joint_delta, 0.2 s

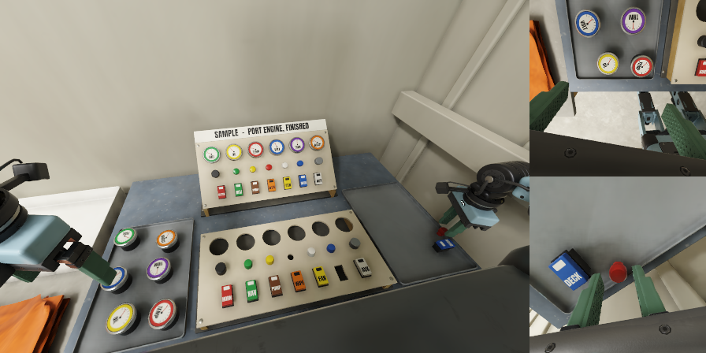R joints 87 90 -97 89 -89 68 -67, 329 -622 908, 0 0 -100, 91 -42 0, 35. L joints 98 62 -66 139 105 -105 65, 286 250 1120, -1 0 -100, -24 -97 1, 110. Torso joints 501. Base. Head -11 44. Camera 117 -16 1430, 71 -14 -69, -20 -98 0

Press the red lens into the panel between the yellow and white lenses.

R488492493492501482500500 B500500500 E500500
